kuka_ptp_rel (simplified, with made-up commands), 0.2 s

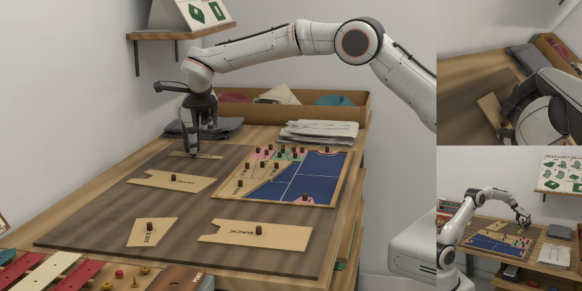R joints -16 43 62 -56 69 54, 828 115 38, 0 0 -100, 74 -67 0, 20, tips 21 46 177, 34 87 178, 8 87 178, -14 57 94, -31 56 84. Torso joints 347. Base. Camera -323 1276 503, 65 -71 -27, -75 -66 -3

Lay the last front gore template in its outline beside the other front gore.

GRIP(18.8)
SET_thumb({thumb_x 0.0, thumb_y 3.1, thumb_z 0.0})
SET_index({index_x 0.0, index_y -3.3, index_z 0.0})
SET_middle({middle_x 0.0, middle_y -2.5, middle_z 0.0})
